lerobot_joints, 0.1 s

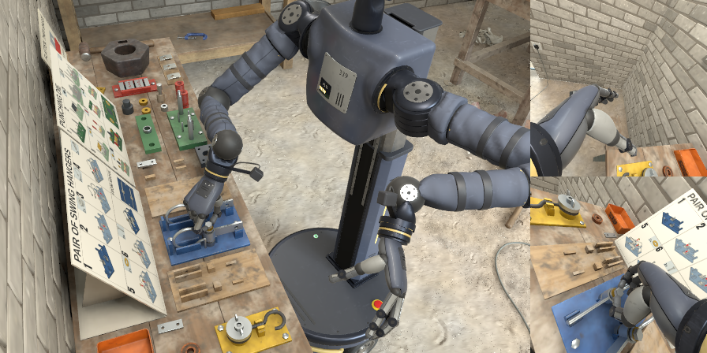R joints 48 14 -64 102 24 -83 46, 519 43 62, 0 -1 -100, 92 39 0, 8, tips 18 30 107, 18 62 108, 6 44 63, -9 41 57, -22 42 51. L joints 70 105 -76 136 35 -69 156, 448 483 247, 78 -13 -61, -4 -99 15, 96, tips 15 12 123, 21 -106 124, 4 -106 125, -13 -107 122, -28 -104 102. Torso joints 739. Base. Camera 864 797 1025, -41 -60 -69, -84 54 3
{"right_j1.pos": 48.3, "right_j2.pos": 14.1, "right_j3.pos": -63.8, "right_j4.pos": 101.6, "right_j5.pos": 23.9, "right_j6.pos": -82.7, "right_j7.pos": 45.8, "right_grip.pos": 8, "right_thumb_x.pos": 17.9, "right_thumb_y.pos": 30.3, "right_thumb_z.pos": 107.0, "right_index_x.pos": 17.9, "right_index_y.pos": 61.8, "right_index_z.pos": 108.2, "right_middle_x.pos": 6.2, "right_middle_y.pos": 44.3, "right_middle_z.pos": 63.4, "right_ring_x.pos": -9.2, "right_ring_y.pos": 41.5, "right_ring_z.pos": 57.0, "right_little_x.pos": -21.8, "right_little_y.pos": 41.6, "right_little_z.pos": 50.8, "left_j1.pos": 69.9, "left_j2.pos": 105.0, "left_j3.pos": -75.6, "left_j4.pos": 136.1, "left_j5.pos": 35.1, "left_j6.pos": -68.5, "left_j7.pos": 156.2, "left_grip.pos": 100, "left_thumb_x.pos": 15.0, "left_thumb_y.pos": 12.0, "left_thumb_z.pos": 123.1, "left_index_x.pos": 21.1, "left_index_y.pos": -105.7, "left_index_z.pos": 124.2, "left_middle_x.pos": 4.0, "left_middle_y.pos": -106.2, "left_middle_z.pos": 125.3, "left_ring_x.pos": -12.6, "left_ring_y.pos": -106.9, "left_ring_z.pos": 121.5, "left_little_x.pos": -28.2, "left_little_y.pos": -104.4, "left_little_z.pos": 102.2, "t1.pos": 739.2, "forward.pos": 0.0, "left.pos": 0.0, "turn_left.pos": 0.0}

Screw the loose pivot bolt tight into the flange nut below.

{"right_j1.pos": 51.1, "right_j2.pos": 18.1, "right_j3.pos": -63.8, "right_j4.pos": 99.1, "right_j5.pos": 39.3, "right_j6.pos": -71.7, "right_j7.pos": 24.4, "right_grip.pos": 13, "right_thumb_x.pos": 17.9, "right_thumb_y.pos": 27.5, "right_thumb_z.pos": 106.7, "right_index_x.pos": 17.4, "right_index_y.pos": 66.4, "right_index_z.pos": 108.1, "right_middle_x.pos": 6.2, "right_middle_y.pos": 43.7, "right_middle_z.pos": 66.1, "right_ring_x.pos": -9.2, "right_ring_y.pos": 40.9, "right_ring_z.pos": 58.1, "right_little_x.pos": -21.1, "right_little_y.pos": 40.6, "right_little_z.pos": 51.7, "left_j1.pos": 69.9, "left_j2.pos": 104.9, "left_j3.pos": -75.6, "left_j4.pos": 136.1, "left_j5.pos": 35.1, "left_j6.pos": -68.6, "left_j7.pos": 156.2, "left_grip.pos": 100, "left_thumb_x.pos": 15.0, "left_thumb_y.pos": 12.0, "left_thumb_z.pos": 123.1, "left_index_x.pos": 21.1, "left_index_y.pos": -105.7, "left_index_z.pos": 124.2, "left_middle_x.pos": 4.0, "left_middle_y.pos": -106.2, "left_middle_z.pos": 125.3, "left_ring_x.pos": -12.6, "left_ring_y.pos": -106.9, "left_ring_z.pos": 121.5, "left_little_x.pos": -28.2, "left_little_y.pos": -104.4, "left_little_z.pos": 102.2, "t1.pos": 739.2, "forward.pos": 0.2, "left.pos": 0.0, "turn_left.pos": 0.0}
